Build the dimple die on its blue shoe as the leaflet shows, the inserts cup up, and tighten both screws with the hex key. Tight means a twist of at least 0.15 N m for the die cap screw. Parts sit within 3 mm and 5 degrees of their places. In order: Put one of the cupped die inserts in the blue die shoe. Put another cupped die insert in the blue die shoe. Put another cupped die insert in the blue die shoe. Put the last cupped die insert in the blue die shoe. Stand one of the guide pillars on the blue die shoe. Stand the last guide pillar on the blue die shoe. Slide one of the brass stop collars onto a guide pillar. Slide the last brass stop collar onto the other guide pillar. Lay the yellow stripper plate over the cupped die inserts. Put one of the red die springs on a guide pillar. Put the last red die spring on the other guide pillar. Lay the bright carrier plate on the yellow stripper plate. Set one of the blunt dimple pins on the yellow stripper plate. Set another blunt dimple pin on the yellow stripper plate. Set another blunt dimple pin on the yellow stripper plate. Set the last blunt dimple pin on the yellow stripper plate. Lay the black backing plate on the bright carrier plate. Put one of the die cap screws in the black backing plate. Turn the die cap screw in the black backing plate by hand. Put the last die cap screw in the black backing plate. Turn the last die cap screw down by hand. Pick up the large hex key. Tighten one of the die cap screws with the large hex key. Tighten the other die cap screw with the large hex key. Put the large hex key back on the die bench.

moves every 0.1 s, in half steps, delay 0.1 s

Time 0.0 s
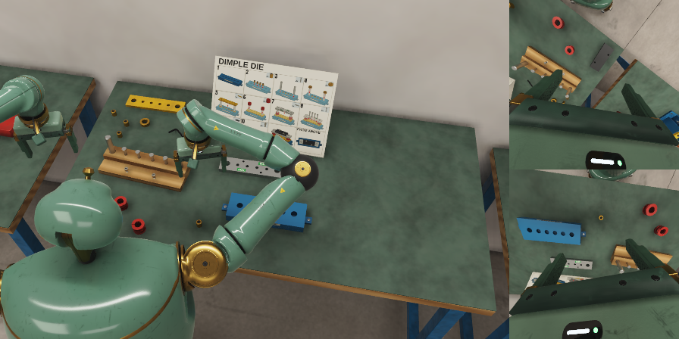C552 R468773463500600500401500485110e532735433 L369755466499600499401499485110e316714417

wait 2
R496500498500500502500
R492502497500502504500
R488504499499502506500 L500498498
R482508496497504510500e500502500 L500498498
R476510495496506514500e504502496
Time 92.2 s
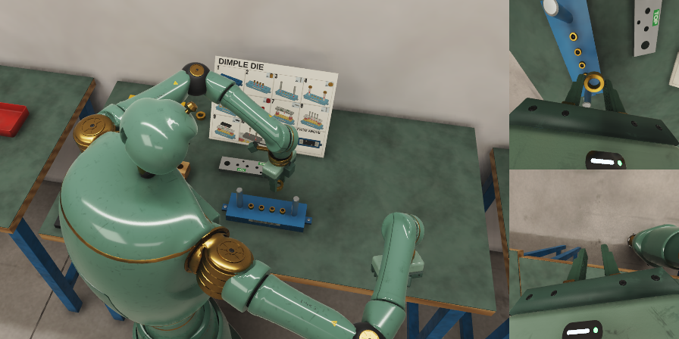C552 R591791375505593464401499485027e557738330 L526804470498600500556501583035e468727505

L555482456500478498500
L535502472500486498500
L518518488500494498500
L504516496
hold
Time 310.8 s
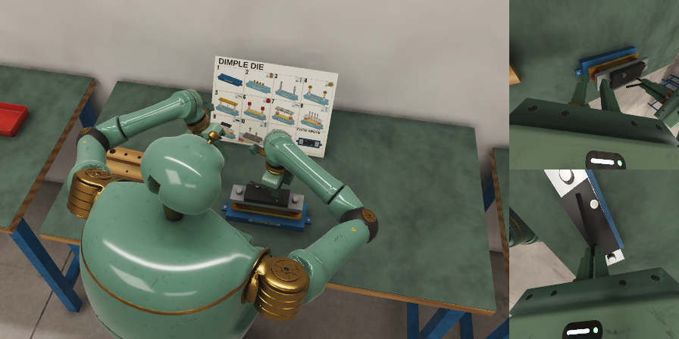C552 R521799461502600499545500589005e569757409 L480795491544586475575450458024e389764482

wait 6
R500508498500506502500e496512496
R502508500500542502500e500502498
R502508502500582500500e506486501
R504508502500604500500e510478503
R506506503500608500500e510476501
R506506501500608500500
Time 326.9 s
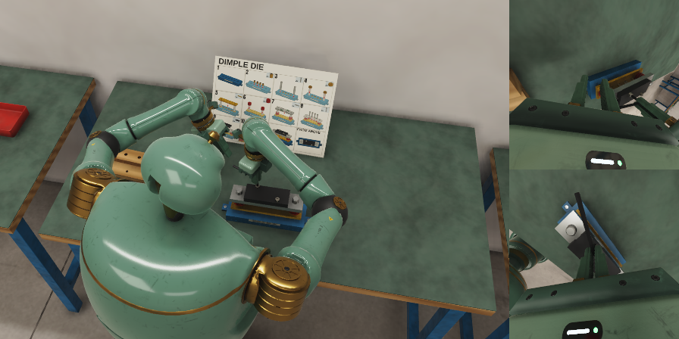C552 R506799474502600500578499563005e553759421 L483805503544586475575450458024e395768482

R504506500500608500500
R504506498500610502500e510482501
R504506498500610502500
R504506496498610500500
R504506496498610500500
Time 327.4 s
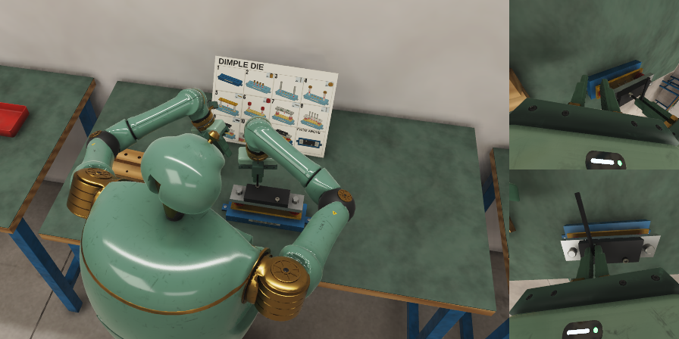C552 R507799474501600500598499479005e556752421 L483805503544586475575450458024e395768482

R504506496498610500500
R504506496498608500500
R503506494500608500500
R503506494500610500500
R501506494498610500500e506480501
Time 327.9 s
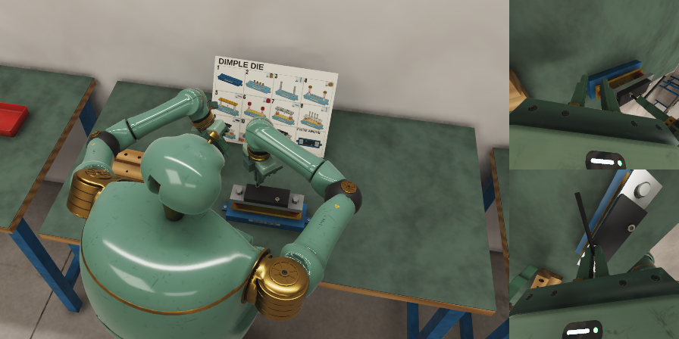C552 R509799473501600500526499404005e559744422 L483805503544586475575450458024e395768482

R499506494498610500500
R499506494498610500500
R499506494500610500500
R499506494500608500500
R499506494498604502500
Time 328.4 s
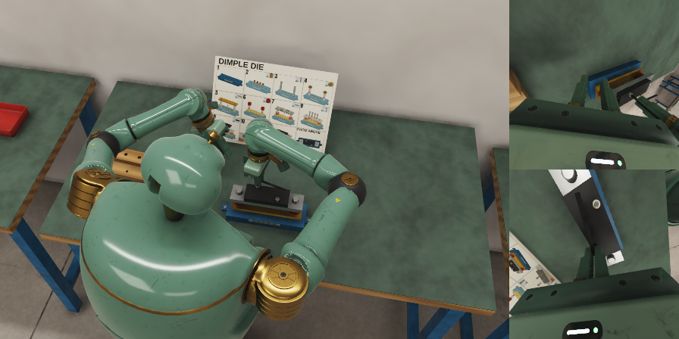C552 R508799472502600499434501425005e560737422 L483805503544586475575450458024e395768482

R498506496498582502500
R498506498498558500500
R498506498500544500500
R496506498500540500500
R496506498500540500500
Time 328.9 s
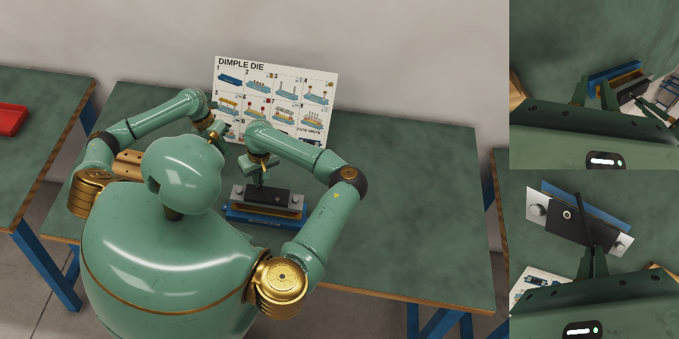C552 R508799471501600499408501461005e560732423 L483805503544586475575450458024e395768482

R496506498498542500500
R498506498498540500500
R498506498498540500500
R498506498500540500500
R498506498500538500500
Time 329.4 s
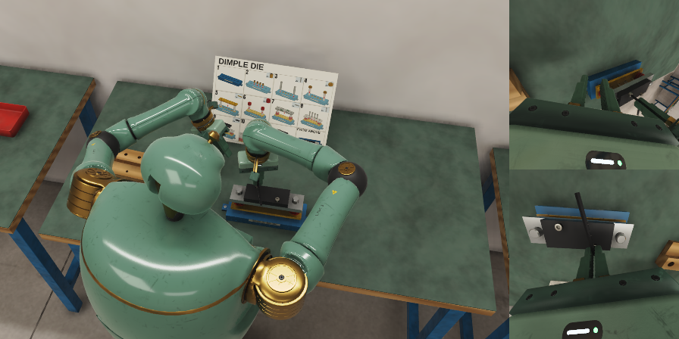C552 R508799471502600499400502497005e559729423 L483805503544586475575450458024e395768482

R498506500500526502500
hold
hold
R500494498
R500484498
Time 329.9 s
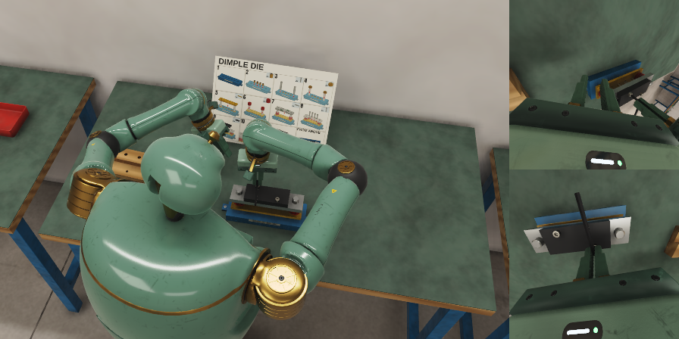C552 R508799471501600499400501508005e559728423 L483805503544586475575450458024e395768482

R500484498
hold
hold
R500498500
hold
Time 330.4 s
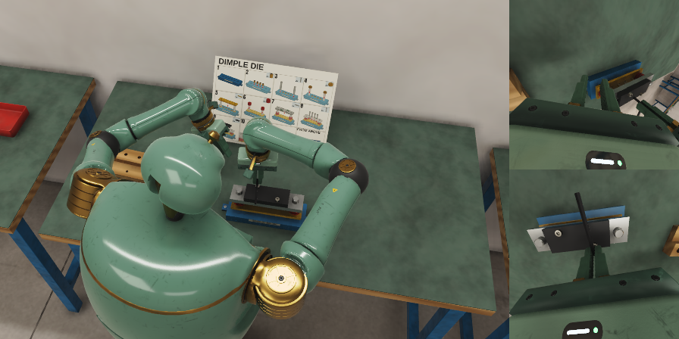C552 R508797471501600499400501508005e559727423 L483805503544586475575450458024e395768482

hold
R500500500500462500500
R500500500500422500500
R500500500500406498500
R500500498500406498500e502534498
R500500498500406500500
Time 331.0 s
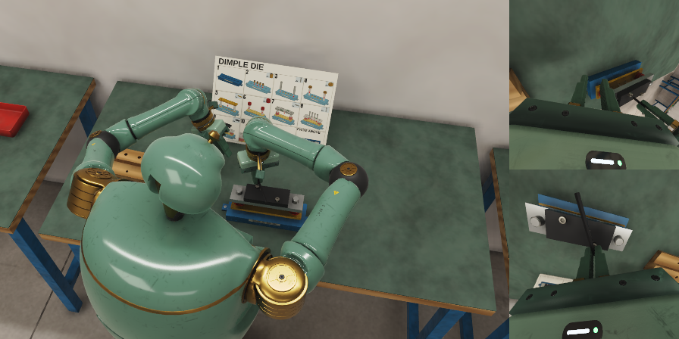C552 R508797471502600499410501456005e559732423 L483805503544586475575450458024e395768482

R500500498500412500500
R500498498500444500500
R500498498500478500500
R500498500
hold
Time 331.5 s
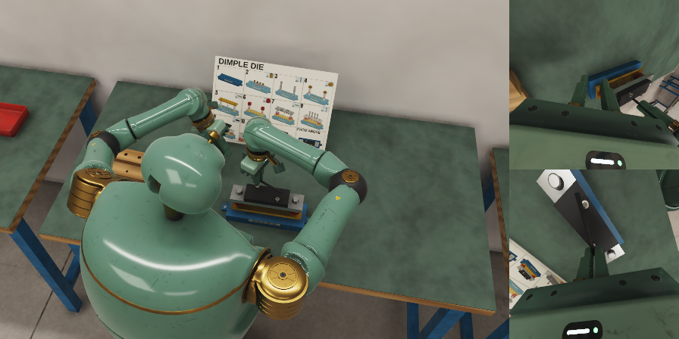C552 R508797471501600499443500418005e560736422 L483805503544586475575450458024e395768482

hold
hold
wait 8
R500500500500486500500
R502502502500472500500
R502502502500466500500
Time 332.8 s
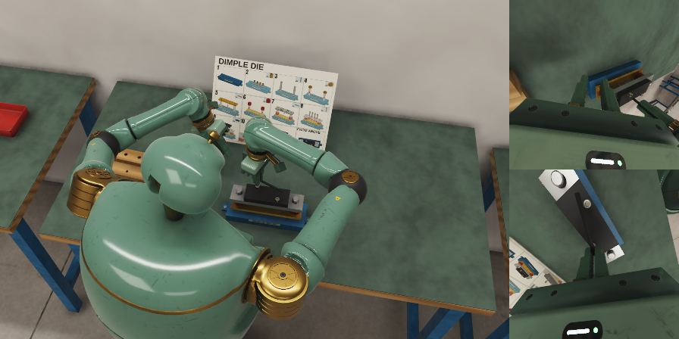C552 R508797471501600498451499413005e560737422 L483805503544586475575450458024e395768482

R502502500500464498500
R504502502500464498500
R504502502500468500500
R502506502500476500500
R500508500500484500500
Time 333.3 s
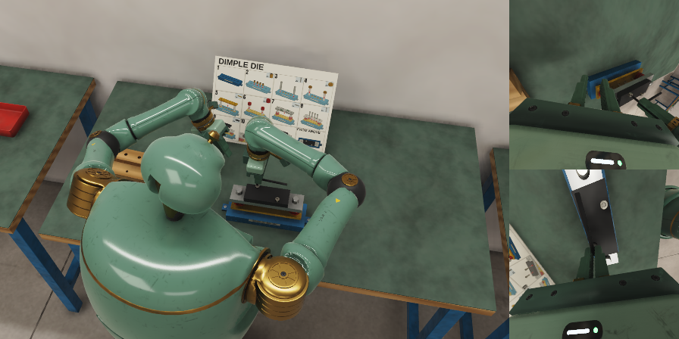C552 R509798472502600498479499402005e559740422 L483805503544586475575450458024e395768482

R500510500
R500510500502498500500
hold
hold
hold
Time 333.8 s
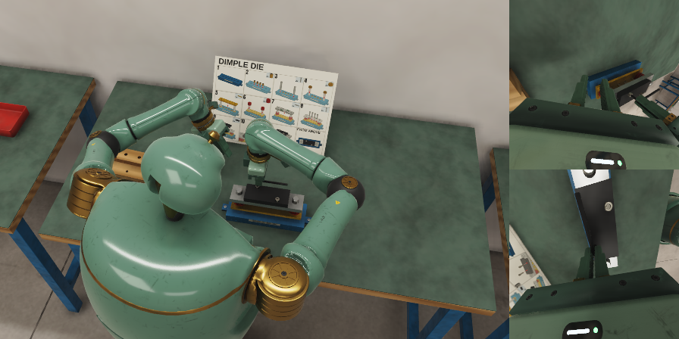C552 R509800472502600499482499402005e559742422 L483805503544586475575450458024e395768482

hold
R498500498500516500500
R498500498500532500500
R498500498500538500500
R498500498500540500500
R498500498500540500500
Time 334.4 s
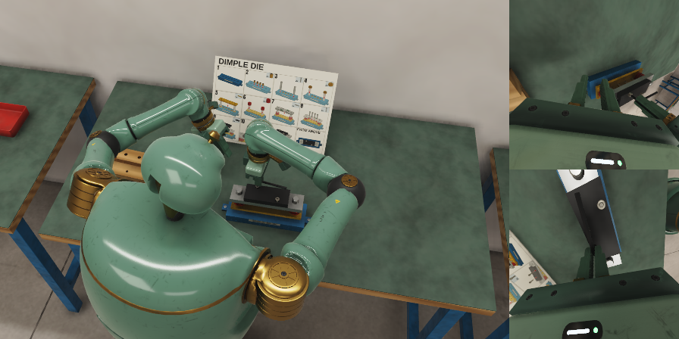C552 R509800472502600499462500408006e559739422 L483805503544586475575450458024e395768482

R498500498500538500500
R498500498500526500500
hold
hold
R500500498502512500500
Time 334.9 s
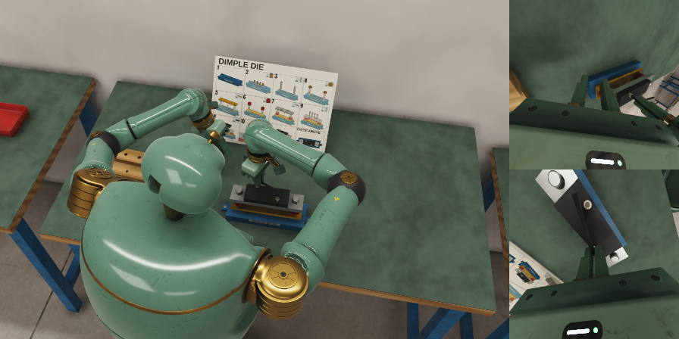C552 R508800472502600498443500418006e559738423 L483805503544586475575450458024e395768482

R498500498502522500500
R498500498502526500500
R498500498500524500500
R498500498500516500500
hold
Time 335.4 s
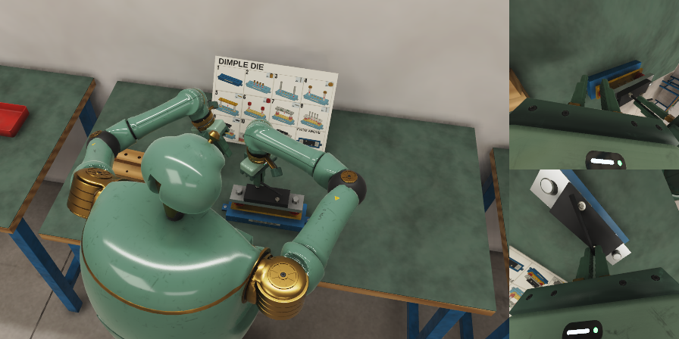C552 R508800472502600498431500428007e559737423 L483805503544586475575450458024e395768482

hold
R498500498502514500500
R498500498502522500500
R498500498500526500500
R498500498500526500500
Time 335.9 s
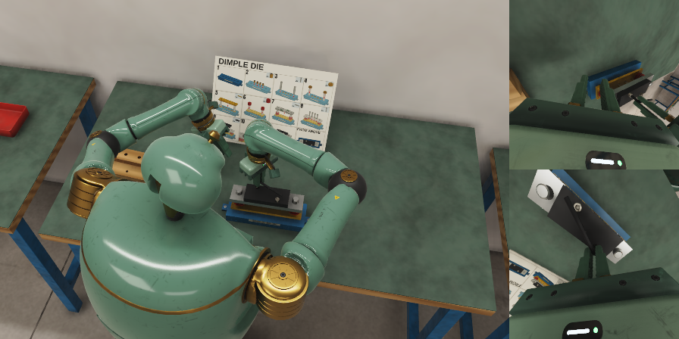C552 R508800472502600499424500435008e559736423 L483805503544586475575450458024e395768482

hold
R498500496500508500500
hold
hold
R498500498502488500500
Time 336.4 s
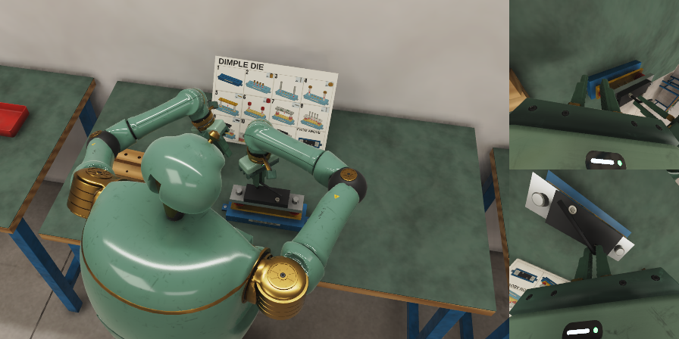C552 R508800472502600498419500442009e559735423 L483805503544586475575450458024e395768482

R500500498502474500500
R500500498500468498500e500516498
R500500498500468498500
R502500498500470498500
R502498498500474500500
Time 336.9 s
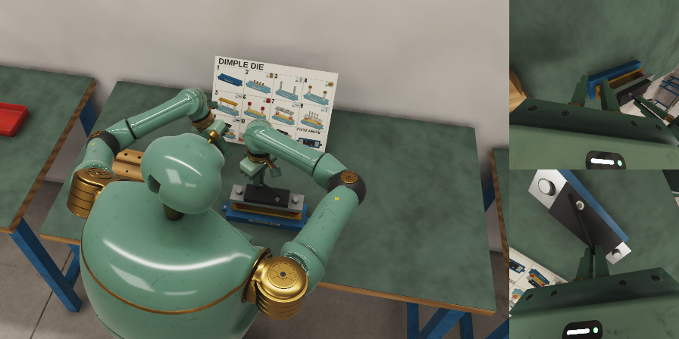C552 R508800472502600499435500424006e560738422 L482805503544586475575450458024e395768482

R502488498500484500500
R502480498
R502482498
R500492498
hold
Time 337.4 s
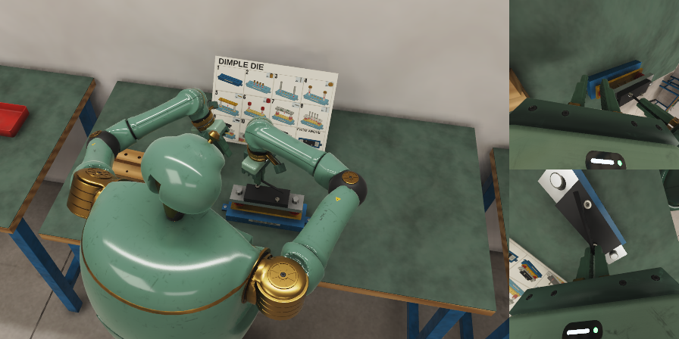C552 R508798472502600499442500418006e560737422 L483805503544586475575450458024e395768482

hold
R498474502498502500500 L484492478495500491503
R494452503496508502500 L469482456490500481500
R482462512491522509500 L456476443487500474500
R474492519486538515500 L455476440487500474500
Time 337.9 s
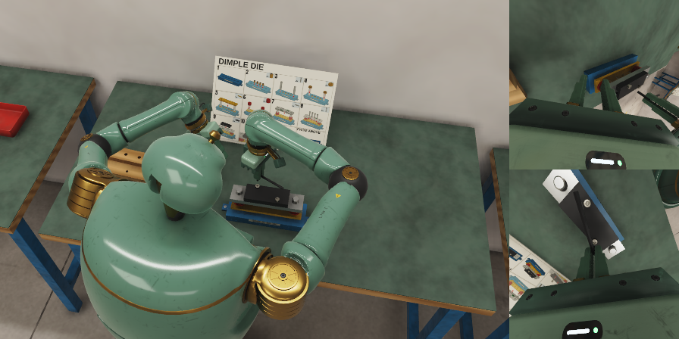C552 R507791473499600495436496423005e558732424 L477803496553579470569439461027e385769478

R473512527484544516500 L464480449488500479500
R472518529486546518500 L476486463490500485500
R470518529488546521500 L486492480493500491500
R470518529490546521500 L495496491
R468518531491546523500
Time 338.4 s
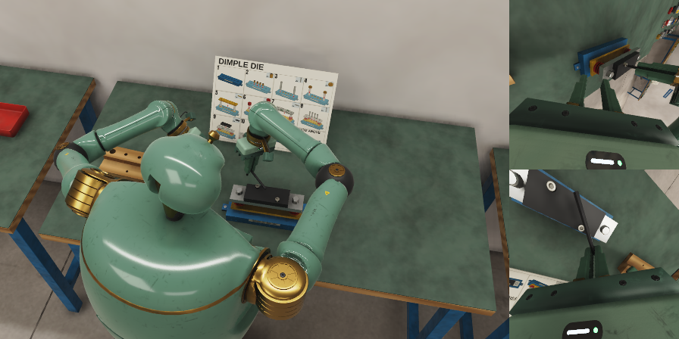C552 R499796480478597487413475457005e551737427 L471800488562570466562429467027e374769472

R470518533491546523500
R470518533493546523500
R470518533497546524500
R470516535499546524500
R472516535501546526500
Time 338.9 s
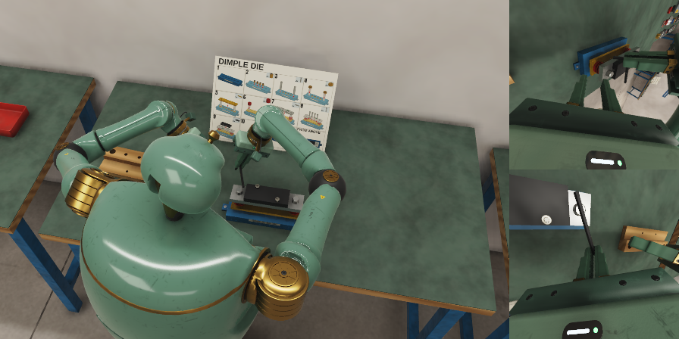C552 R490801490453588498412453500005e549745427 L471800488562570465562429467027e374769472

R472518537503546525500
R472516537505546525500
R471514539507546525500
R476514537509544523500
R480512532508538519500
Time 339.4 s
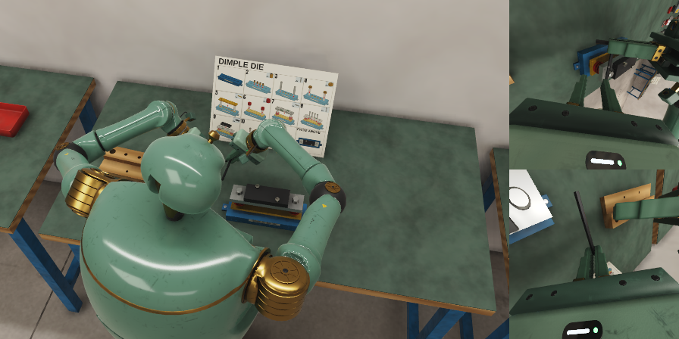C552 R483806499440577521428437529005e550754424 L471800488562570465562429467027e374769472

R485508522506530515500
R491504511505516509500
hold
hold
R500498500
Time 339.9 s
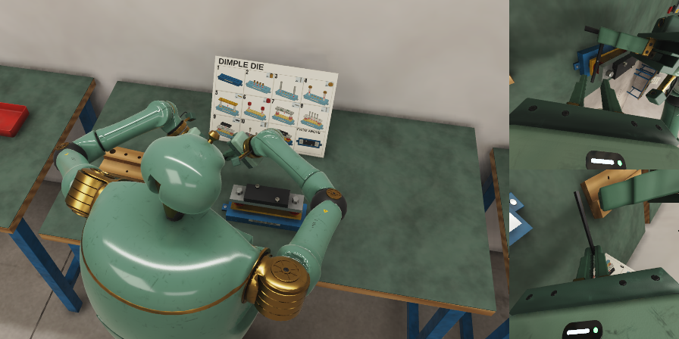C552 R481807502439572532437431536005e551756423 L471800488562570465562429467027e374769472

hold
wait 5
L509510493
L518522488
L522526486500502498500
L518522488
